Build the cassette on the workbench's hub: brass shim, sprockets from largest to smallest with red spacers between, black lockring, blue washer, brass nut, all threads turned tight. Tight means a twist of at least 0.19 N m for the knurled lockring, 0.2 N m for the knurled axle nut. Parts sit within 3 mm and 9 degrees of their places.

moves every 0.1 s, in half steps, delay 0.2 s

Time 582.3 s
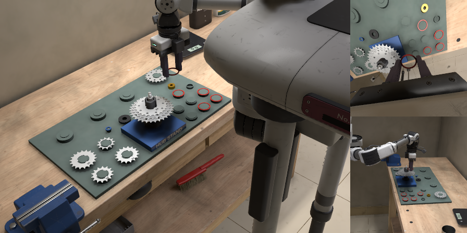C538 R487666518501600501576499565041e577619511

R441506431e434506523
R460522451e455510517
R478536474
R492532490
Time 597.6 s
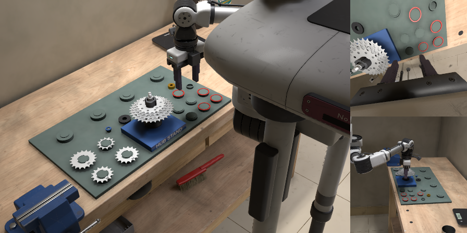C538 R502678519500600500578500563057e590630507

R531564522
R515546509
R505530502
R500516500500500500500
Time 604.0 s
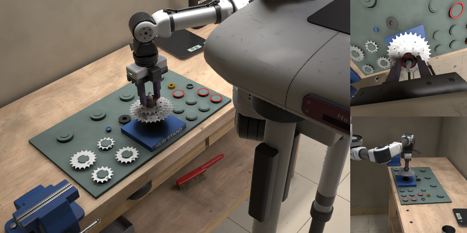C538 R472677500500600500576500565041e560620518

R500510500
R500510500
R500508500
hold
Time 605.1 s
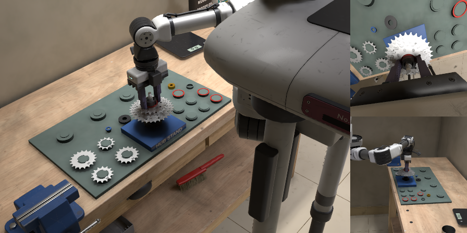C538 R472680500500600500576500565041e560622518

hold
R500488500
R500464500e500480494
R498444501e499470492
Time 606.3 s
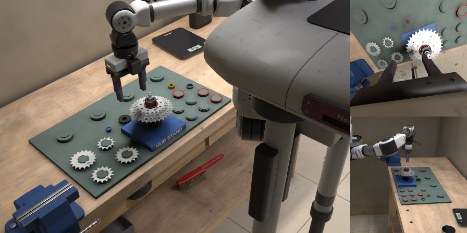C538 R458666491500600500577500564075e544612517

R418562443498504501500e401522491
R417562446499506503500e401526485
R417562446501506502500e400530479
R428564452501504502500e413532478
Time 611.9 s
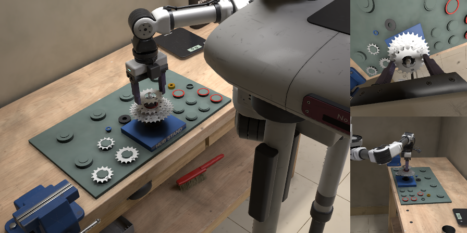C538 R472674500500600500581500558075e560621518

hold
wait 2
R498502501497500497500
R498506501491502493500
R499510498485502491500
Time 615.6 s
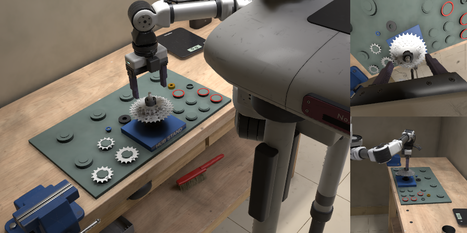C538 R473668502500600500582500557085e561619517

R538528592500494500500e542532496
R538538592500494500500e535534496
R537546589500494500500e529532497
R535554585
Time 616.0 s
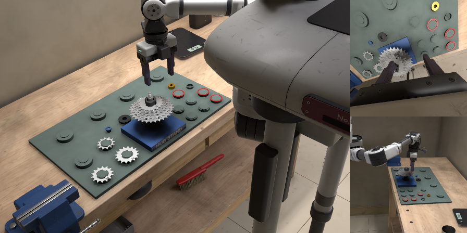C538 R480670519500600500580500561068e569623516

R533562579503496501500
R531570574503496501500
R523570562502496499500
R515566541e503528501
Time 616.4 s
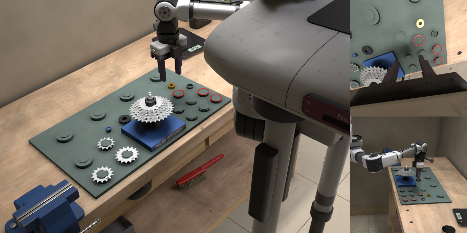C538 R488681537500600499577501563052e575631515

R508554520
R503534507
R501518502
R500510500
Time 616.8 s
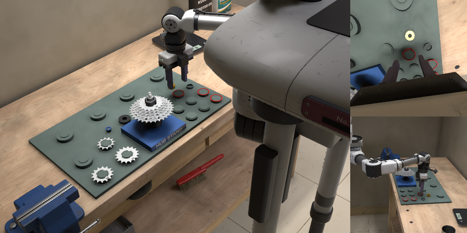C538 R492695546500600500576500565052e576638515

R500506500
hold
hold
hold
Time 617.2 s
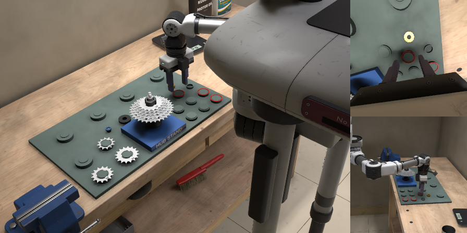C538 R492697547500600500576500565052e576639515

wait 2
R499516498500498500500
R499532498
R499534498
R500524500
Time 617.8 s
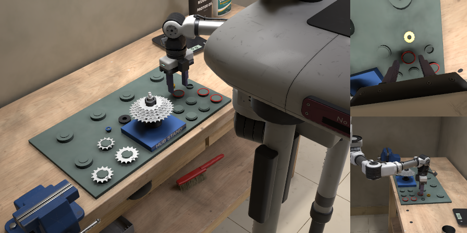C538 R492700546500600500576500565052e576640515

R500514500
R500508500
R500504500
hold
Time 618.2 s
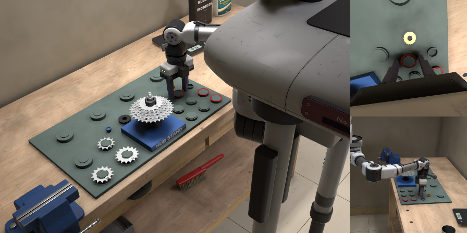C538 R492704546500600500576500565052e576643516

R500500500500500500470
hold
hold
hold
hold
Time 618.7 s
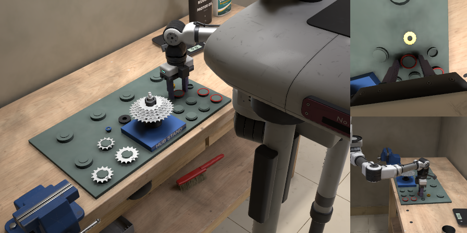C538 R492705546500600500576500565049e576644516

hold
R500496500
R500480500e504484498
R498458494e504476498
R490442476e499468498
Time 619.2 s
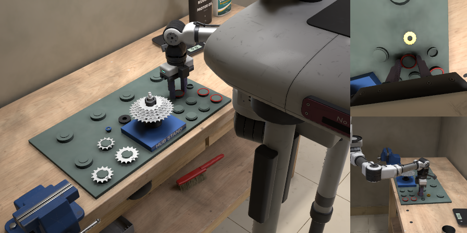C538 R492704546500600500576500565041e576644516

R480436452e494464500
R473432435e492464501
R470428428e484458502
R470434422498500501500e484466502
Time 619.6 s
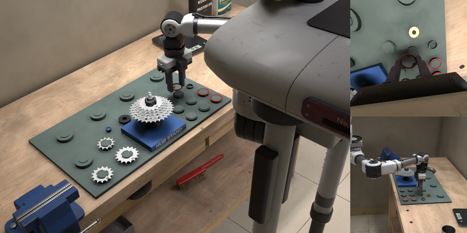C538 R490694541500600500576500565041e576637515

R468432422e477462503
R468432422e471460503
R468434422e467458503
R468440422e462460503
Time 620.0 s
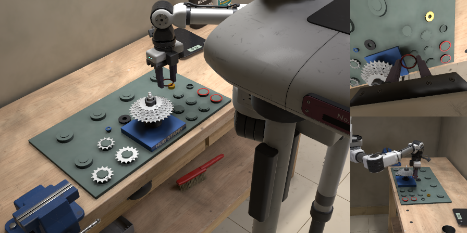C538 R483679525500600500576500565041e572629516

R468450422e462464503
R470476428e465476504
R473504440
R483530464
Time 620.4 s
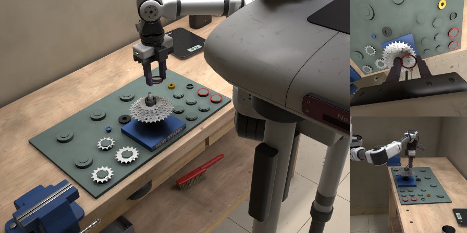C538 R476666509500600500576500565041e565620516

R495540487
R499536498
R500524500
R500514500
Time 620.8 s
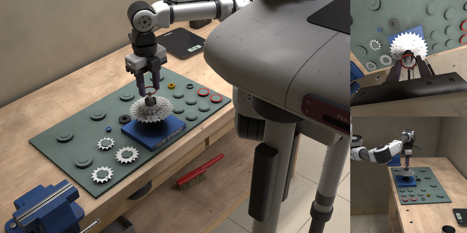C538 R472670500500600500576500565041e560621518

R500506500
R500502500
hold
hold
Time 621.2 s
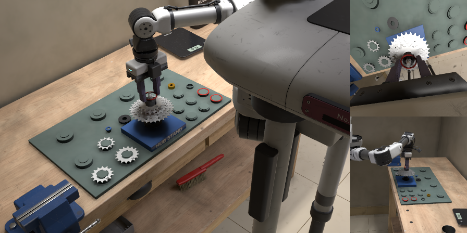C538 R472674500500600500576500565041e560623518

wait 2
R500504500
R500508500
R500510500
R500508500
R499506498
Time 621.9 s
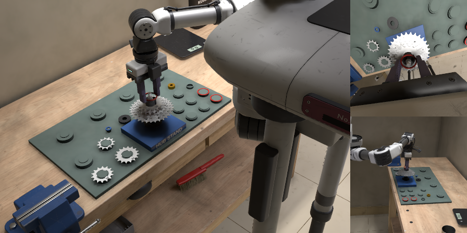C538 R472675500500600500576500565041e560623518

R499506498
R500506500
R500506500
R500506500
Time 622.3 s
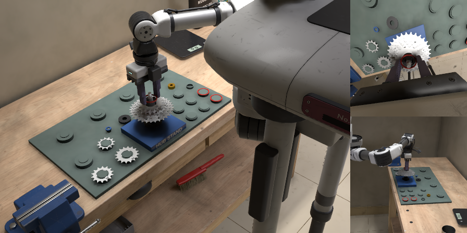C538 R472676500500600500576500565041e560624519

R500506500
R500508500
R500510500e499494498
Re502496499
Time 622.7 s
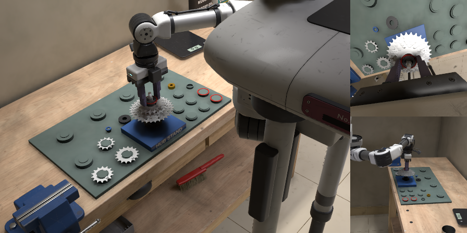C538 R472677500500600500576500565041e560625519

R500502500
hold
hold
R500500500500500500510
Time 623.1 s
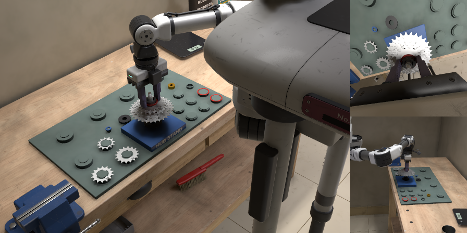C538 R472679500500600500576500565041e560624519

hold
hold
hold
R500488500
R500468500
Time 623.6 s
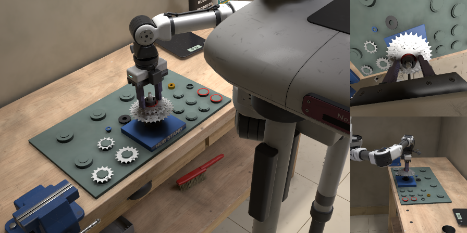C538 R472679500500600500576500565051e560624519

R498450496
R495438489499498498500
R483444470499492498529e472466496
R466462445500486500500e450468499
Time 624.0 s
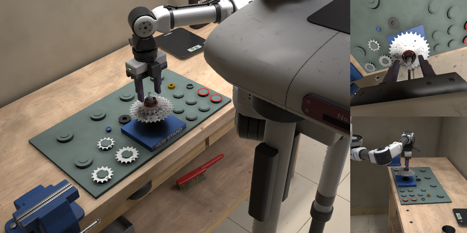C538 R472671500500600500576500565051e560622518

R455488423500480500500e432480504
R451512412500478500500e420490505
R453538418500480500500
R460564430500482500500
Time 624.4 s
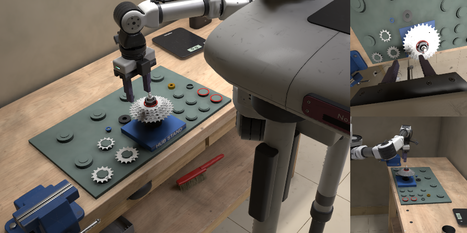C538 R464665487500600500568500574061e550616518

R469584446498486501500
R478596462498490501500e453538507
R487594475
R494578485
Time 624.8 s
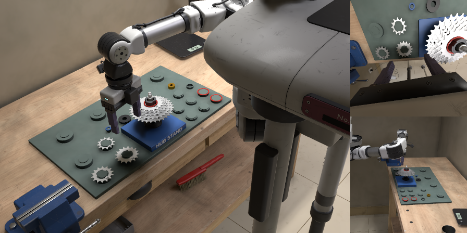C538 R456679474500600500558500581080e534620520

R497556493501498502500
R498536496
R500520500
R498510501
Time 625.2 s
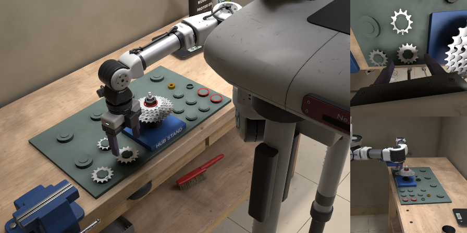C538 R455695471500600500557500582080e529627521

hold
hold
hold
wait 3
R498518501
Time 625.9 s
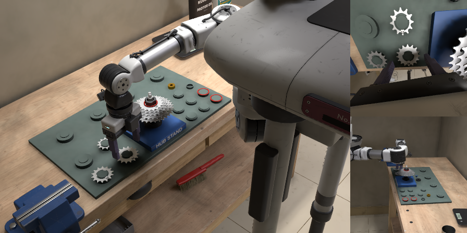C538 R454697471500600500557500582080e528629521

R496536502e494514502
R496536502e491512499
R498526501
R500514500
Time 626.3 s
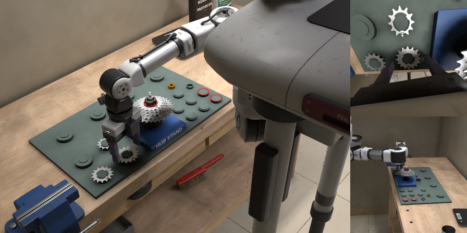C538 R454701471500600500557500582080e528630521

R500508500
hold
hold
R500500500500500500468
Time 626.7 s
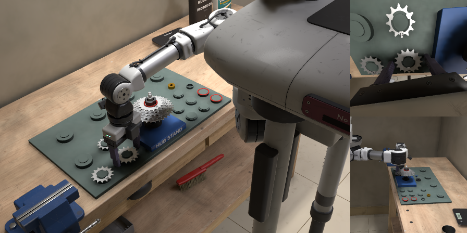C538 R454704471500600500557500582080e527632521

hold
hold
hold
hold
hold
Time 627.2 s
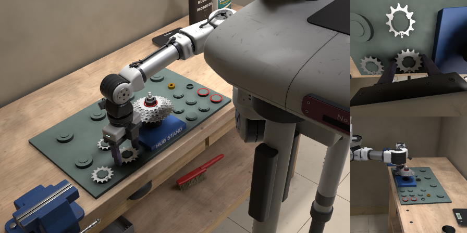C538 R454704471500600500557500582067e527632521

R500496500
R501478502
R503454503
R505426507
R508404514e526452494
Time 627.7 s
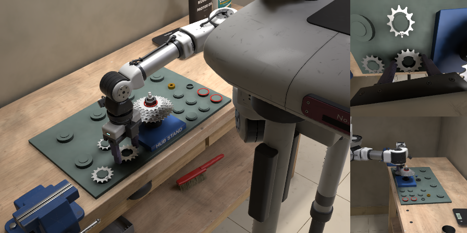C538 R454701471500600500557500582067e528631521

R511394521e531446491
R514394524e533452491
R521400535e542460491
R529412549
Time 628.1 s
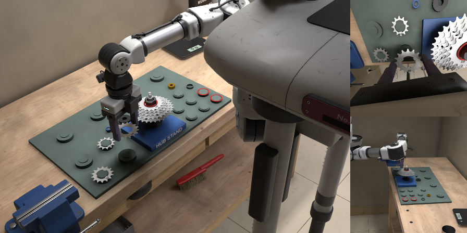C538 R456681474500600500557500582067e533622520

R541438567
R550466583
R551496587e579518497
R546518580e568522496
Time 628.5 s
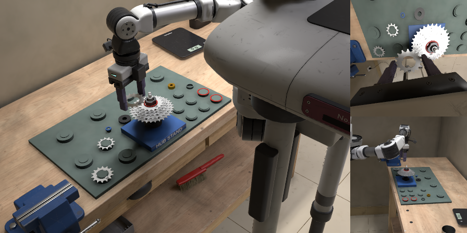C538 R463665486500600500557500582067e544617519

R533536553
R515546526
R506540508
R502526504
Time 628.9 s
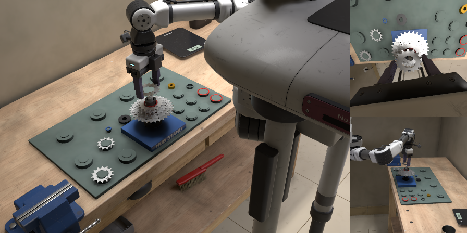C538 R472669500500600499557501582067e559622518

R500514500
R500508500
hold
hold
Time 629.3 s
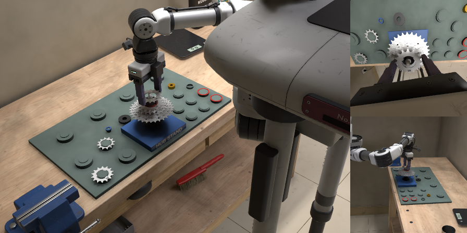C538 R472674500500600500557500582067e560625519

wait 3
R499502498498500496500
R497506499494500492500
R498510501491502489500
R498510501493502488500
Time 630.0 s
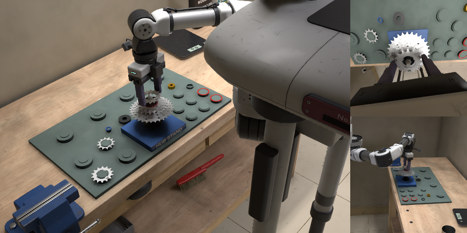C538 R472675500503600498557500582067e558626519

R500508500494500492500
R503504497498500494500
R504502498
R502502499
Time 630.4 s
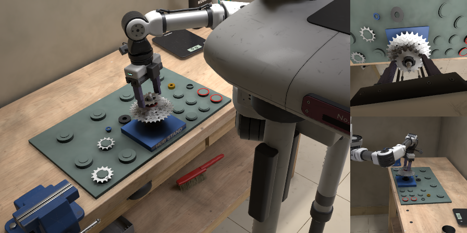C538 R472677500509599494557500582067e555626520

R502504499501500502500
R500504500502500504500
R500504500502500506500e512496497
R500506500506500508500
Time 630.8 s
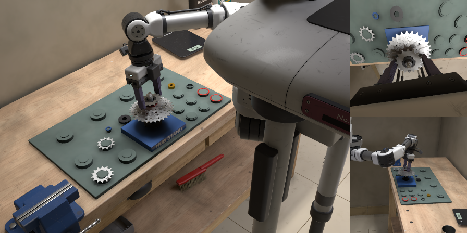C538 R472677500508599494557500582067e555626520

R500506500509500511500
R498504501506500510500
R498502501502500506500
R500500500501500502500
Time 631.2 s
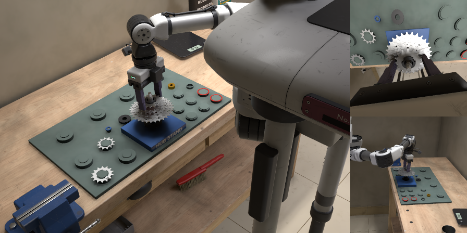C538 R472679500502600499558500582067e558626519

hold
R500500500
hold
R500500500500500500510
hold
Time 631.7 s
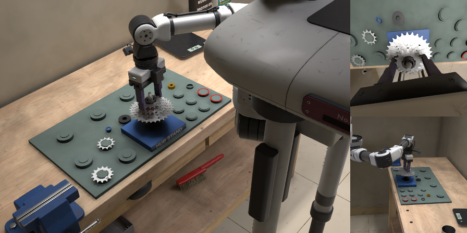C538 R472679500500600500557500582067e560627519

hold
hold
hold
hold
R500496500
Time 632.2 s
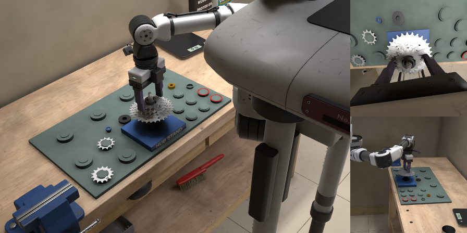C538 R472679500500600500557500582077e560627519

R500478500
R501456502
R506442508
R517444519500502500475
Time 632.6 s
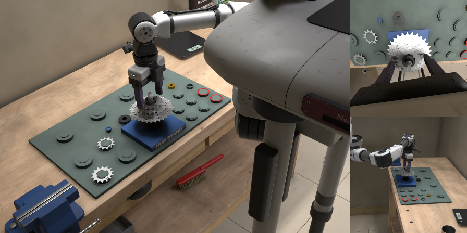C538 R472676500500600500558500582077e560626519

R537466543500504500500e544490486
R558492567500506500500e564506482
R570512579500508500500e574520480
R572522585500510500500e575526477
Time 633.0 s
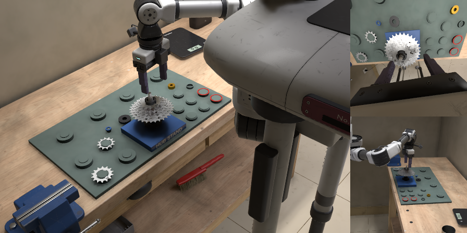C538 R478666507500600500559500581077e564622517

R571532583502512499500e566530477
R571542581502512499500e562534477
R567550578502512499500e552536479
R566556576500514500500e545536479
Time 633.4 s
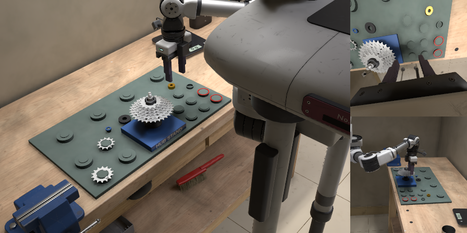C538 R493672524500600500565500576052e579628512

R564560575500516500500e539530479
R560562571502514499500
R549566555502510499500
R533566538502508499500
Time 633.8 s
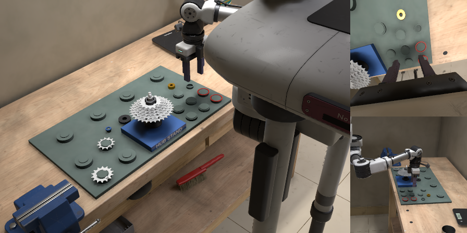C538 R507684540500600499573501569052e590635508

R517550521
R506530508500502500500
R500516500
R499510498
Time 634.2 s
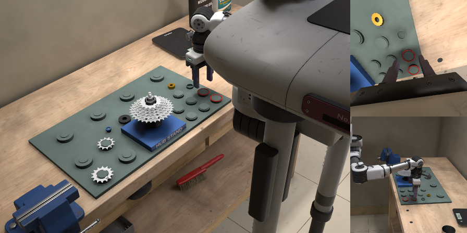C538 R514696547500600500576500565052e593643506

hold
hold
hold
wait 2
R500516500
